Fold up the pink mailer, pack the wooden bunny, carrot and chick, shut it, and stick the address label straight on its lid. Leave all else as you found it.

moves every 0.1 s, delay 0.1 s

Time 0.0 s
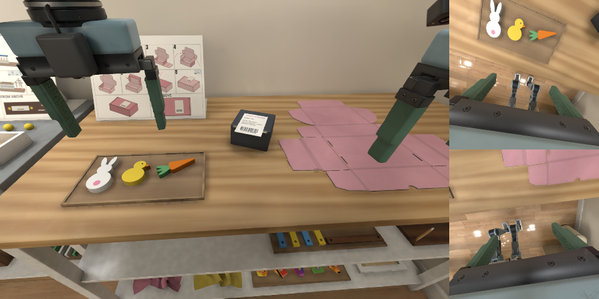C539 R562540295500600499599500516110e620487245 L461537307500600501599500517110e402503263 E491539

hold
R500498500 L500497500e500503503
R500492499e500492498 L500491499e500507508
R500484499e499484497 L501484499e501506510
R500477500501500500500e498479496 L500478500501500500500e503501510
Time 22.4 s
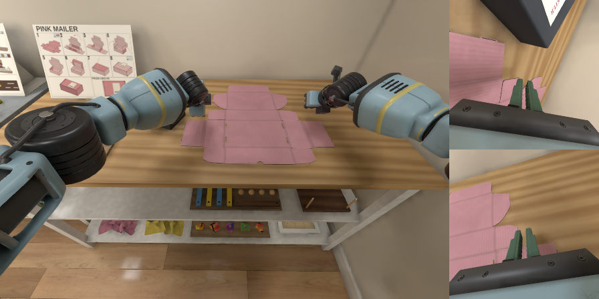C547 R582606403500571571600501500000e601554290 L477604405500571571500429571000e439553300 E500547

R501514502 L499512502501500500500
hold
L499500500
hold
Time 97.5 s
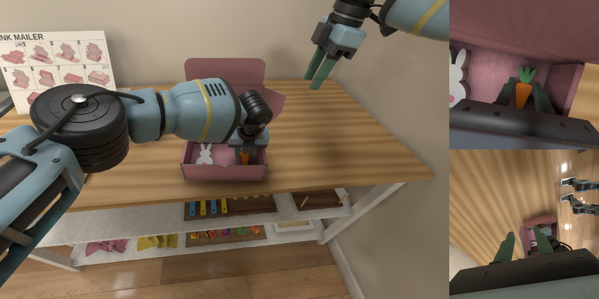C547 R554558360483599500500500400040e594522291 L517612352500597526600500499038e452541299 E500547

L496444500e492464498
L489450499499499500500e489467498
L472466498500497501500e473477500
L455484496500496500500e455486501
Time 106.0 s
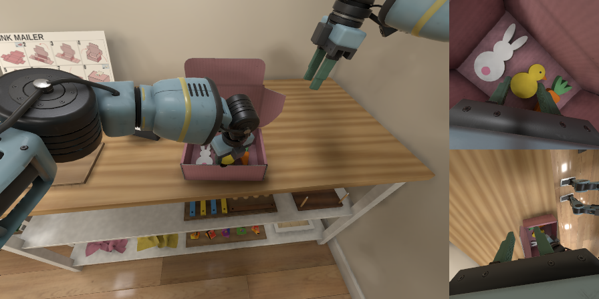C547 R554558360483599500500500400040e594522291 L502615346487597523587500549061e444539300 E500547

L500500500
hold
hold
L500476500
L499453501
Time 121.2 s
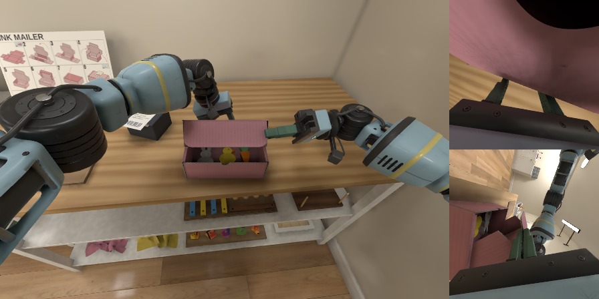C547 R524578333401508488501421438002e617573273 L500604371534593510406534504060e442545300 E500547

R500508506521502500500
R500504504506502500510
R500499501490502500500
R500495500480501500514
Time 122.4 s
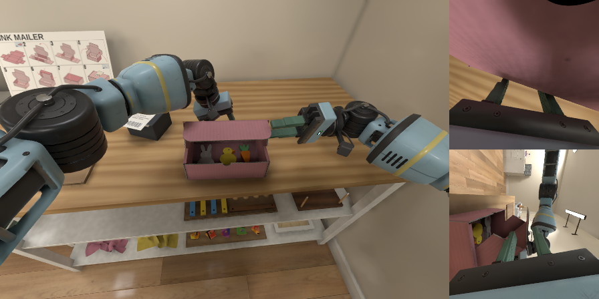C547 R528573334401503487500403477033e619569273 L501605371534593510406534504060e442545300 E500547

R511487501499495493500
R503484500514491486504e496472514
R498482500522489483500e492468518
R497483500524488483505e490469517
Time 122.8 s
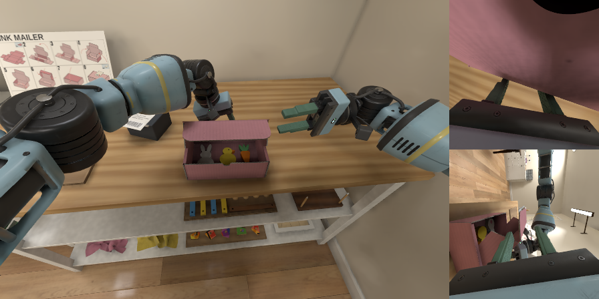C547 R532567334404518479489405472044e618560277 L501605371534593510406534504060e441545300 E500547

R496485500524487483500
R494487501524488482504
R490490501524488482500
R486493502524488482504
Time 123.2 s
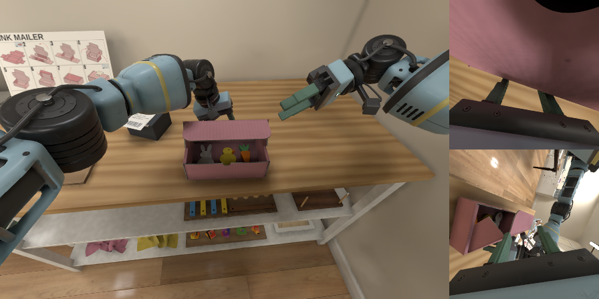C547 R530561335417550475475426438053e613547283 L500604371534594510406534504060e441545300 E500547

R480497503523488482500
R476501503523488483504
R475502503524488483500
R475501504524488483504
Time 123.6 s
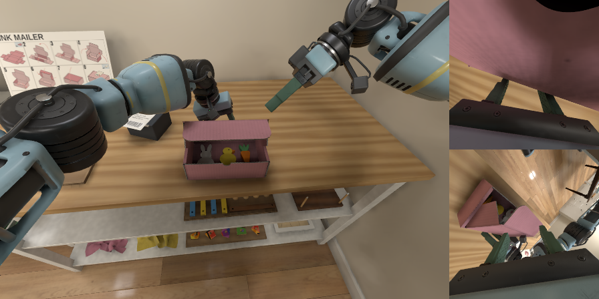C547 R522560336437576483474459413061e604538289 L501604371534593510406534504060e442545300 E500547

R474500505524488483500
R474501505524488482504e473475508
R474500505524488482500e473473506
R476499505522489484500
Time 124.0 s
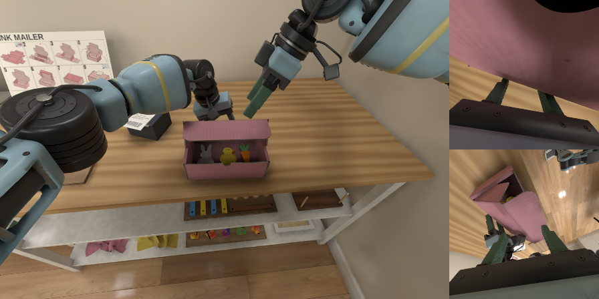C547 R511561338461592505486499401069e592527293 L500605371534593510406534504060e442545300 E500547

R485499504513494490500
R495499502505498497500
hold
hold
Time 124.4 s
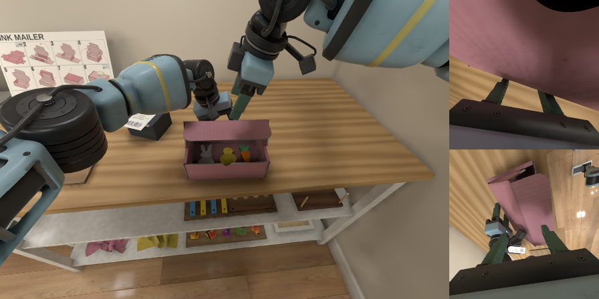C547 R505561339471594518495517402069e588524294 L501605371534593510406534504060e442545300 E500547

hold
hold
R500510496500499500500 L500500498500497500500
R500521492501498500500 L500500496500495500500
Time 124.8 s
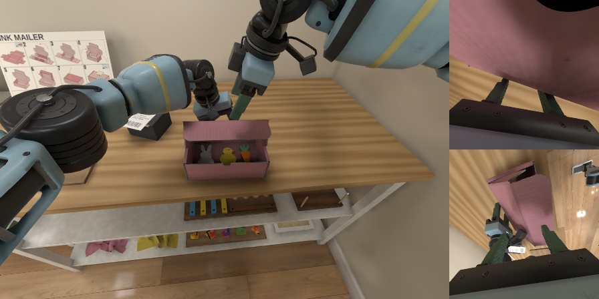C547 R505561339471594518495517402069e589525294 L501605371534593510406534503060e441545300 E500547

R500526490501497500500
R499525490502497500503 L500500499
R500524490504499500500
R501524489505501500500
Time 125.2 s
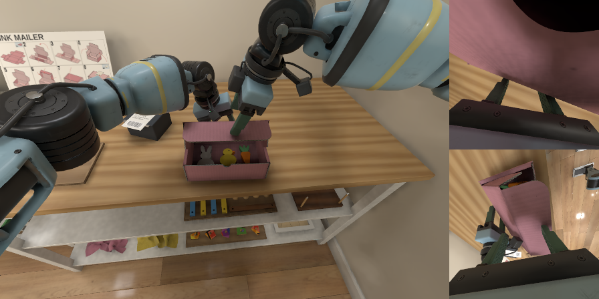C547 R505572335470594519498519402072e592530293 L501605370534593512406534500060e439544300 E500547

R501523496505502500500
R501522504505502500497
R500521510 L500500500499499500500
R500518513502500500495
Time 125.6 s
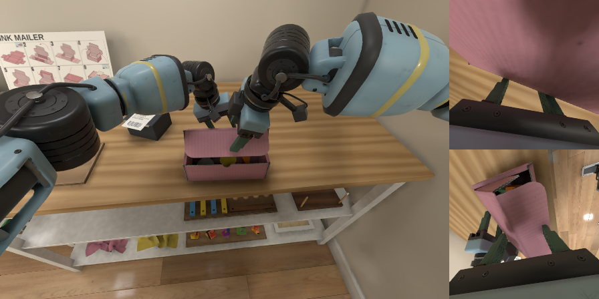C547 R506581334471592526496526404069e594534293 L501605370534593512406534500060e439544301 E500547

R499516516 L500500500500500500500
R499514517500500500500
R499515511499500500500
R500517504e499506501
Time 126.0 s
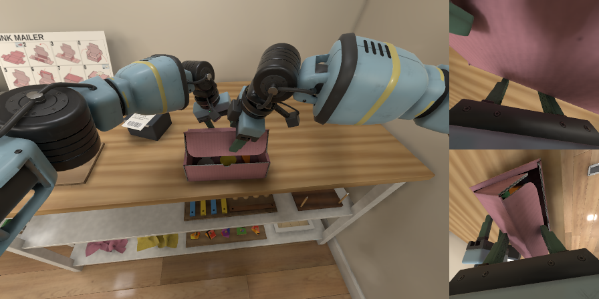C547 R505587340471592526496526404066e592538295 L500605370534593512406534500060e439544301 E500547

R500518500500500500500e501505500
R501519499499500500500
R500514499498500500500
R500508498497500500517
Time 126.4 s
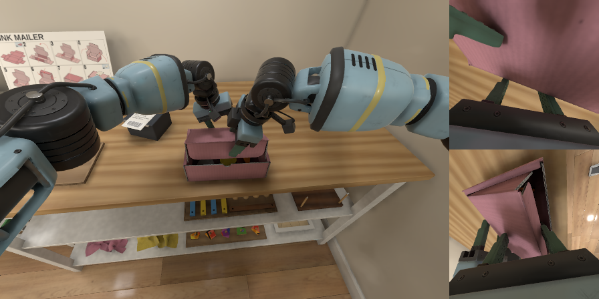C547 R505593340470592526497526404067e592540295 L500604370534593512406534499060e439544301 E500547

R500505496491498499500
R500502493486496499527
R499499490483495500500
R498498489483495500506
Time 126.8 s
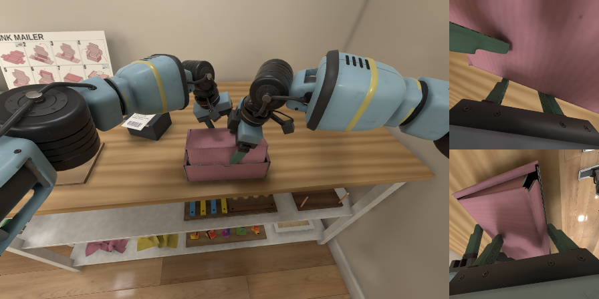C547 R505594338471595512500513401101e590541295 L501604370534594511406534499060e439544300 E500547

R499504490485495499500
R500510493488496499500
R501515496490497500500
R500514497492498500500
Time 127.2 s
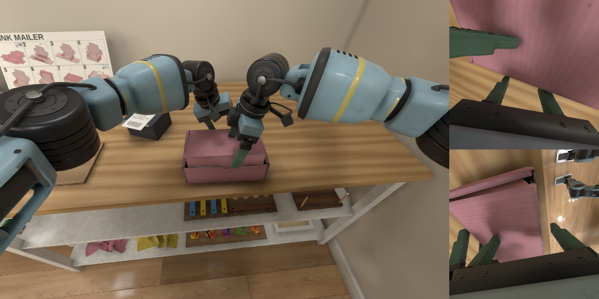C547 R505596335471596493506494400104e586544297 L501604370534594511406534499060e439544300 E500547

R500510498495498500500
hold
hold
L500501501
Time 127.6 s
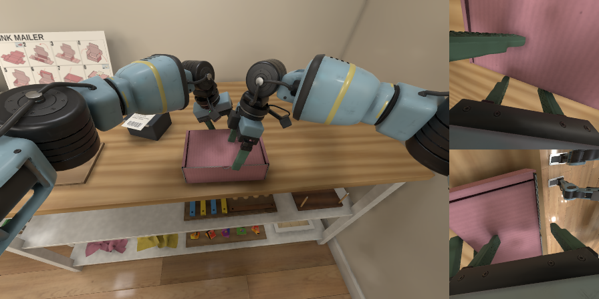C547 R506598335471595489508491401104e585545297 L500604370534593512406534499060e439544301 E500547

hold
hold
R500482499 L499480509
R504461500498500499479 L497460515501501500500
R518455506502501498500 L487452510505506503500
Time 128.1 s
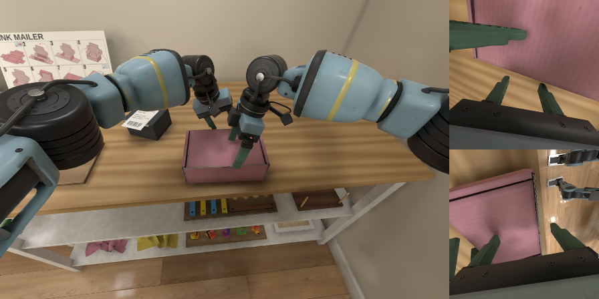C547 R506590334472595488508490401102e585541297 L500596373534593512406534500060e443541300 E500547

R533468510505501497460 L475462499508512508500
R542479513508501496473e526484490 L461477494513517512500
R544488514508501495464e527485488 L454491491516521514497
R546492516508501495500e527490487 L450497490517523515500e445478488
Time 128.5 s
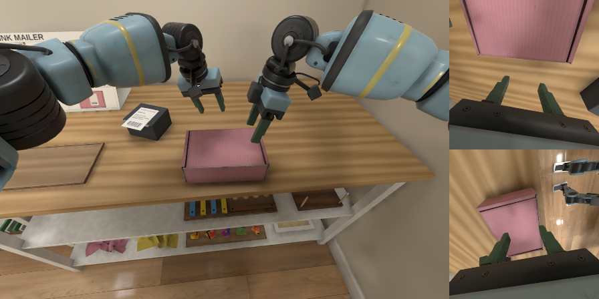C547 R522580340477597498506499400046e595534293 L485585372523595523405516527057e426530298 E500547

R547492516509501495468 L450497490517523515500e449479484
R548492515509501495500 L450497490517524515500
R546492515509501495500 L450496490517524515500
R530496510 L450497490517524516500
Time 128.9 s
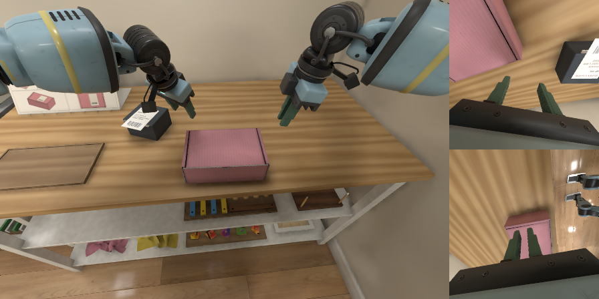C547 R543576347484598511505512401014e606532287 L464584368512590541420484558057e404523291 E500547

R511498504502500498500 L450496491517524516500
L451496491517523515500
L451496490517523515497e456500466
L453495490517524516500e458503463
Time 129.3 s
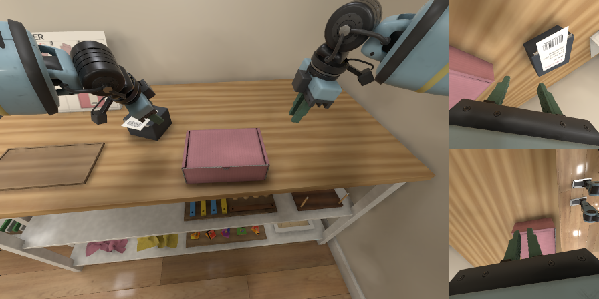C547 R545576347486598513505514401014e608531286 L443582363510579560452451573054e384522277 E500547

L454495490517524515500e459509460
L457499491517524515500e460522459
L462503494518524515500e466528462
L475519501518523515500e479525476
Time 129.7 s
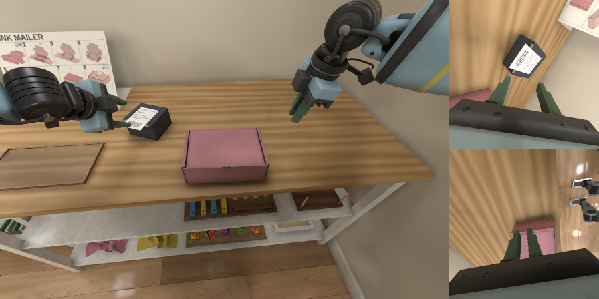C547 R545576347486598513505514401014e608531286 L424581360518565574492426566054e367529260 E500547

R500500500 L491530507517522515500e490526492
L500526506511515510500
hold
L500499501501501500500
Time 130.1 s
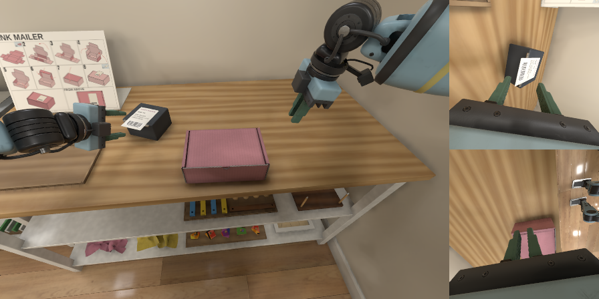C547 R545576347486598513505514401014e608531286 L422590361526554580517416552054e365537258 E500547

hold
hold
hold
hold
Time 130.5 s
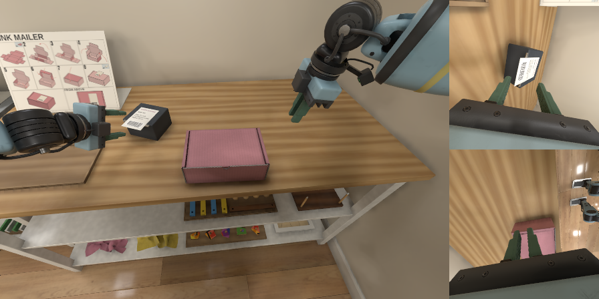C547 R545576347486598513505514401014e608531286 L422590362526555580517416552054e365537258 E500547

L500512510
L501521520500499500500
L503518524
L505506520
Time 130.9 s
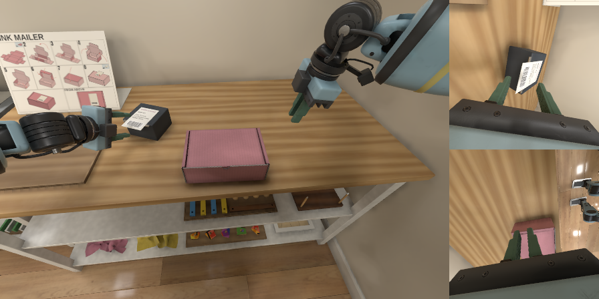C547 R545576347486598513505514401014e608531286 L422596368525555580516416552054e368539264 E500547

L503500511
hold
hold
L500500500500500500460
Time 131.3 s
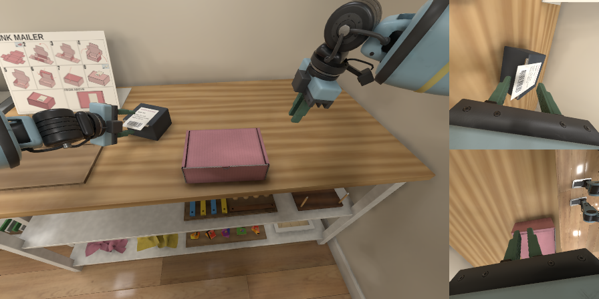C547 R545576347486598513505514401014e608531286 L423596371525555580516416552054e370539267 E500547

L500500500500500500460
L500500500500500500460
L501498502501500500469
hold
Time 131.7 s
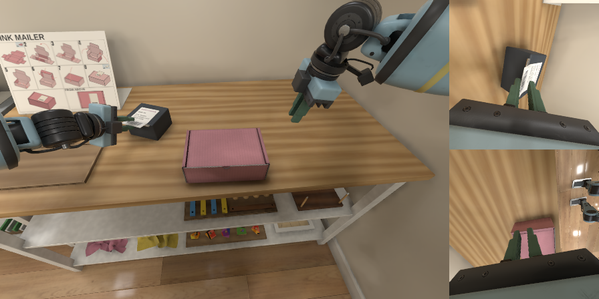C547 R545576348486598513505514401014e608531287 L423595371525554580516416552001e370539267 E500547

hold
hold
hold
hold
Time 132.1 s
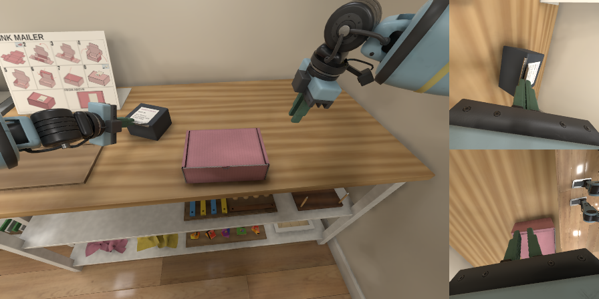C547 R545576347486598513505514401014e608531286 L423595371525554580516416551000e369540266 E500547

hold
L499494497
L497483491e495484491
L494467483
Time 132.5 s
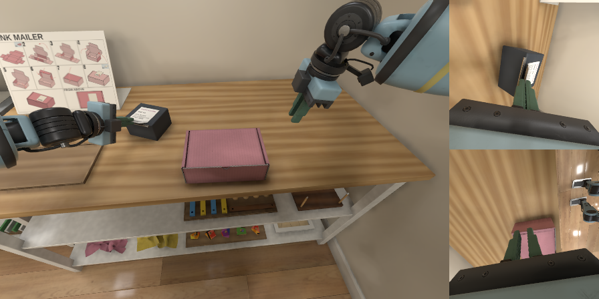C547 R545576347486598513505513401014e608531286 L423592369525554580516416552000e368537264 E500547

L495457478e488483477
L504459475499499500500e489492479
L518463475500497500500
L534476479501495500500
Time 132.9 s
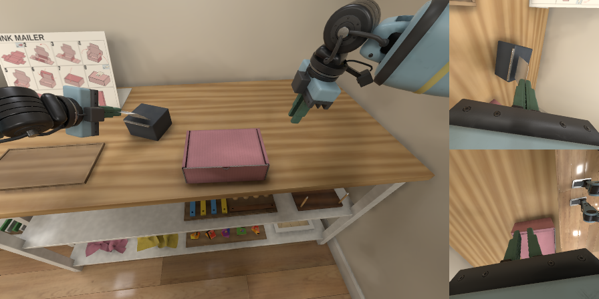C547 R545576347486598513505514401014e608531286 L425575359524554581515416552000e364532256 E500547

L547489484501493500500
L553499487501493500500e522493533
L554500487501493500500e529492538
L553500487501493500500e535492540
